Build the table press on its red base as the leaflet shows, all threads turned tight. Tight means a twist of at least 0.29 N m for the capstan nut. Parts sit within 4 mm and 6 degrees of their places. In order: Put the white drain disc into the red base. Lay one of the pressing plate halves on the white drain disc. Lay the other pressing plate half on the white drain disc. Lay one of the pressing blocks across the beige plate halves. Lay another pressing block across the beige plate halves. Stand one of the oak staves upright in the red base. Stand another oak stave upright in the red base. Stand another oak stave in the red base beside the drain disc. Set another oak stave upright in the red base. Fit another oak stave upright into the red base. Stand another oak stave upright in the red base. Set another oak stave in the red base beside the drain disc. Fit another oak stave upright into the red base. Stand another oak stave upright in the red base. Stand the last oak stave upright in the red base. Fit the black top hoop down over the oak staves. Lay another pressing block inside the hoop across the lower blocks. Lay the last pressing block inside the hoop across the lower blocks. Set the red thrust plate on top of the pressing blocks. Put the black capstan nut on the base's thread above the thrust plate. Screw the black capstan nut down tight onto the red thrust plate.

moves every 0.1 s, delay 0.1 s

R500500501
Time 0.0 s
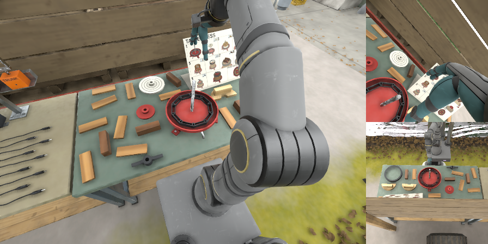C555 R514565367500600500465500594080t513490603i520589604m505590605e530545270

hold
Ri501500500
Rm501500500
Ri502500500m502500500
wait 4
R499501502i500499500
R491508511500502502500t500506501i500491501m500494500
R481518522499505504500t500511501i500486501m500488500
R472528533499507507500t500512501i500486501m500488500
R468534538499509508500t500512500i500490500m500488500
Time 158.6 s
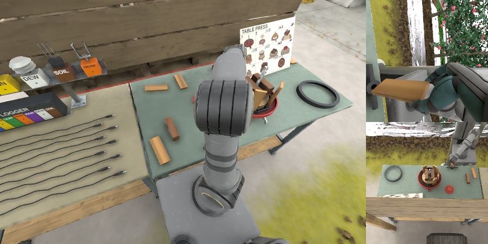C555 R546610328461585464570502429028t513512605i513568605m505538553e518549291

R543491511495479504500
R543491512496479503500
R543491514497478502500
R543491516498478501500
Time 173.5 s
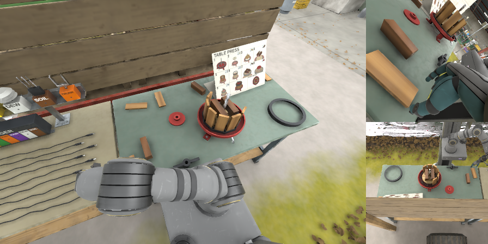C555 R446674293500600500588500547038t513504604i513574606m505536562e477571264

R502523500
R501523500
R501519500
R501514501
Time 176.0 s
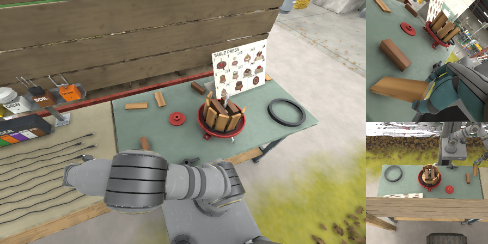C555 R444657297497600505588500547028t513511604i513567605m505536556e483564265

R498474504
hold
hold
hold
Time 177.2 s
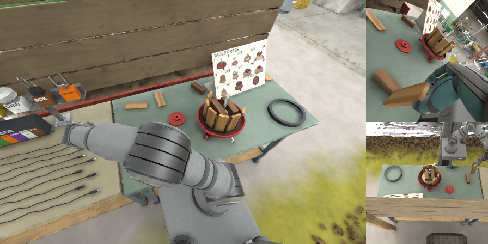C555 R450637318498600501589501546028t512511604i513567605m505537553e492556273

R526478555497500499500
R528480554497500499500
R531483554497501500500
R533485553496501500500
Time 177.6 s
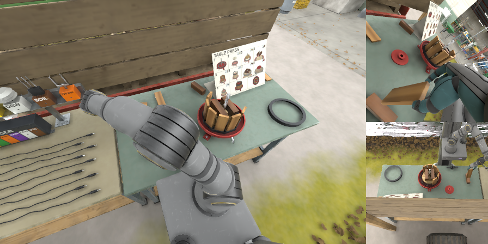C555 R459629338499600496589503545028t512511604i513567605m505537553e495555279

R535488553496501499500
R537490551496501499500
R539492550497501499500
R541494548497501499500
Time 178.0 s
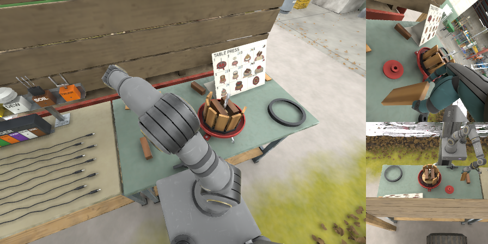C555 R472625357500600490590504544028t512511604i513567605m505537553e496556287

R543495547497500499500
R545497545496500500500
R547499544496501500500
R549500541497501500500
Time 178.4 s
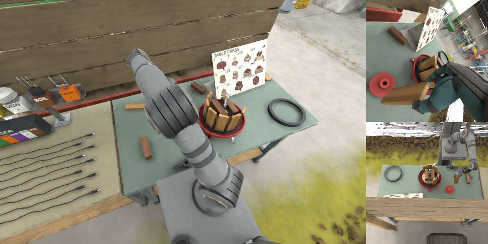C555 R487623374501599485590506543028t512511604i513567605m505537553e496558296

R551501539497501499500
R552502537497501499500
R553502535496501499500
R554503533496501499500
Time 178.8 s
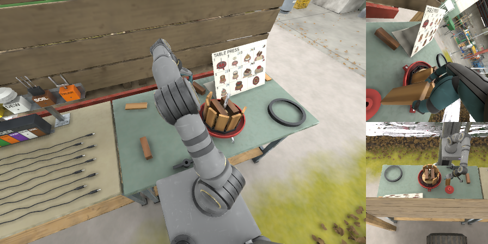C555 R506624388502598481591507541028t513511604i513567605m505537553e498563307

R556503531497500499500
R557503528497500499500
R558502526497501500500
R557502523497501500500
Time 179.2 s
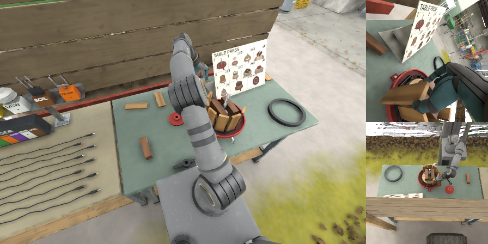C555 R526625399502597476591508540028t513511604i513567605m505537553e504569318

R555503519497501500500
R545506510
R534510500499500501500
R520512492500500502500
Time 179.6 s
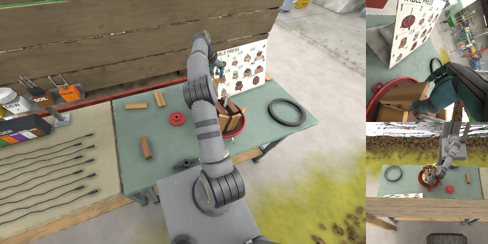C556 R544627405502596472592509539028t513511604i513567605m505537553e514576327

R511511489
R505507492
hold
hold
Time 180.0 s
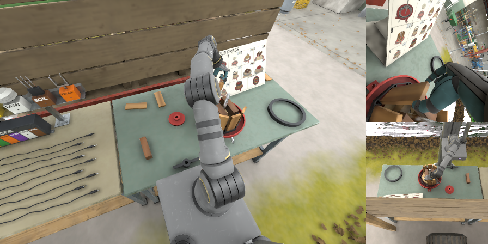C555 R549630402500596472591511539028t513511604i513567605m505537553e515573326

hold
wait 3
R499500499
hold
hold
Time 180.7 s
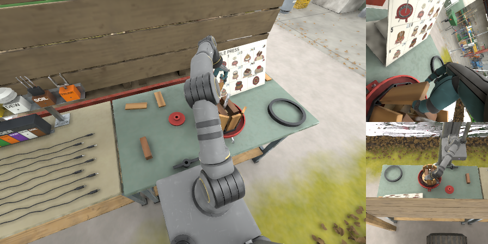C556 R549630402500596472591511539028t513511604i513567605m505537553e514573325

R501499500
hold
hold
R502505499498501500500
R502510498497501499500
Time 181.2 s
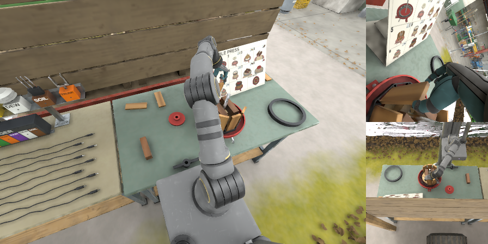C555 R548630402500596472591511539028t513511604i513567605m505537553e514573325

R502512499497501499500
R501509499499501500500
R501505500504501502500
R501501499509501504500
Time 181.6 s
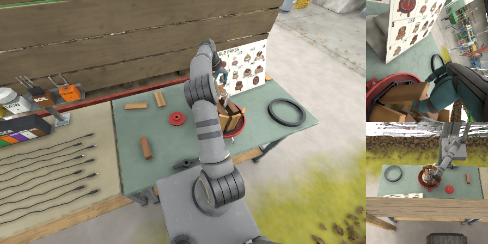C556 R549634401501595469592511537028t513511604i513567605m505537553e514575327

R502499499512501504500
R503499499512501502500
R498501498510500498500
R491503496507500494500t499511499
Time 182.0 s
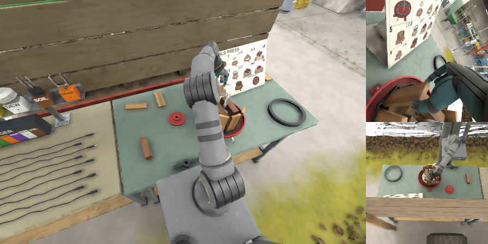C555 R550635402496598482592510537028t513511604i513567605m505537553e514570322

R488505496503500492500
R490506497500500493500
R494507499496500494500
R497507500493500495500
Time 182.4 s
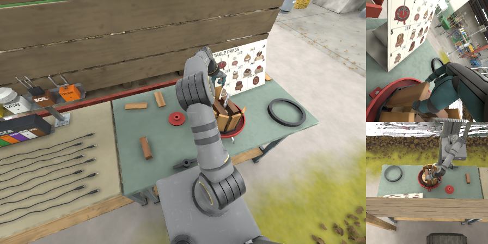C555 R547636401504599487593501538028t511511604i512567605m505537553e509568319

R499507501491500496500
R500507501491500497500
hold
R500502500497500499500
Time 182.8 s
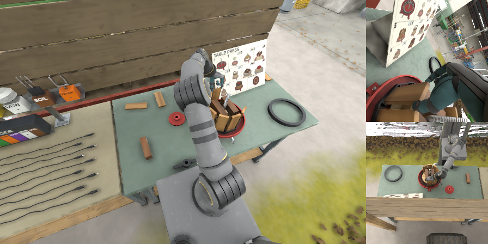C555 R546639400510597478593499538028t512511605i512567605m505537553e508573323

R500500500499500500500
hold
hold
R500500500t500509499i501491499
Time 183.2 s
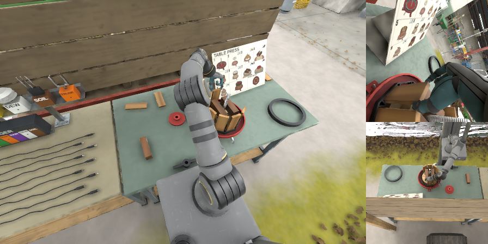C555 R546639400511596476593499538028t512511605i512567605m505537553e508574324

Rt500503500i500497500
Rt500499500i500501500
Rt500499500i500501500
Rt500498500i500502500
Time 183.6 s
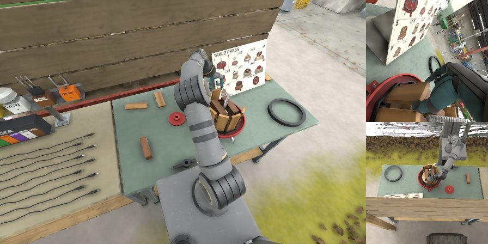C555 R546639400511596476593499538030t512510605i512569605m505537553e508574324

Rt500497500i500502500
Rt500496500i500503500
Rt500497500
R500498500
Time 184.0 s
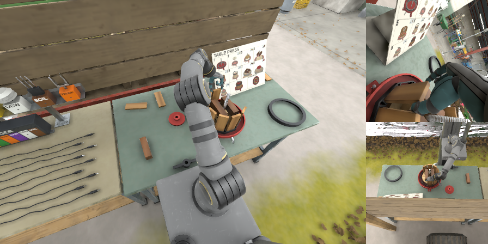C555 R546639400511596476593499538034t512508605i512571605m505537553e508574324

R500491500
R497483500500499500500
R487480501502496501500
R474483503504492502500i500499500m500500501
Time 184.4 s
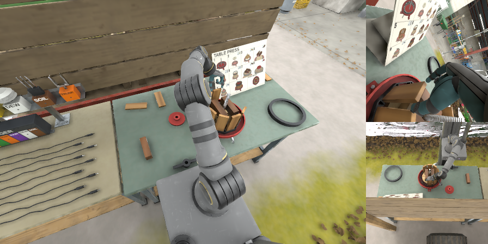C556 R545635400511596476592499538035t512507605i512572605m505537553e508573323

R458493504505487503500m500499505
R447503505506483504500i501499500m500500505
R441512505507481504500t501501500m500500505
R441515506508480505500m500500505
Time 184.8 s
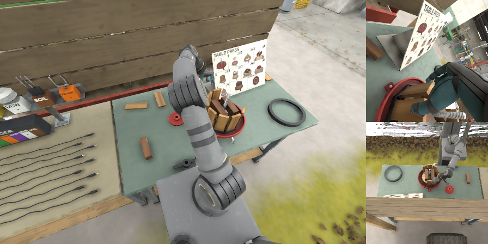C555 R529634402510598484584500554035t512506605i512571605m505537557e504569318

R442518506507480506500
R443520506506480506500m500500503
R444522505506481507500
R443523505506481507500
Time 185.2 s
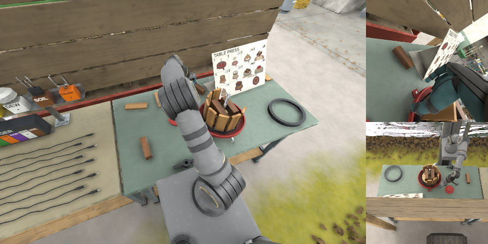C555 R508641404506600495568499573034t513507605i513571605m505537562e499567313

R444524506505480508500
R445525506505480508500
R446526507505480508500
R446527506504480508500
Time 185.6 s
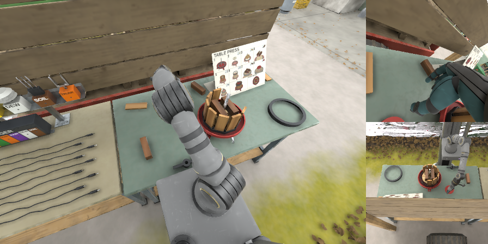C555 R487650407497600502548500588034t513507605i513571605m505537562e495569312

R447527506503480509500
R447528506503481509500
R447528507502481509500
R447529507502480509500
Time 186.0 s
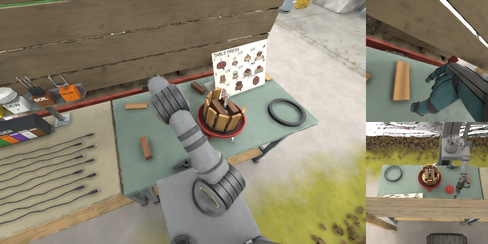C555 R466660408486599504525500597034t513507605i513571605m505537562e493575315

R448528508501480510500
R449527508501481510500
R456522507500484509500
R466516506500487507500
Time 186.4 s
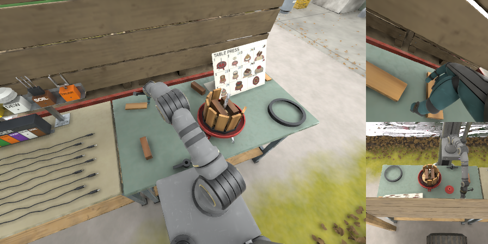C555 R446670411475597500500500600034t513507605i513571605m505537562e493586323

R481509504500492504500
hold
R499500501
hold
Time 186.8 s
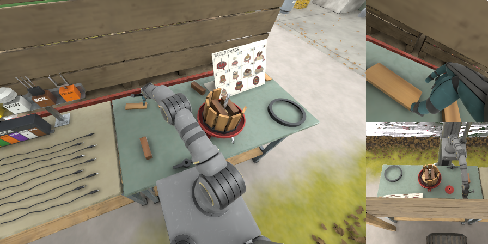C556 R439674412471596497491500600034t513507605i513571605m505537562e495595328

hold
R502508500t500497500i500503500
R502517500
R502524500i500503500
R501524500
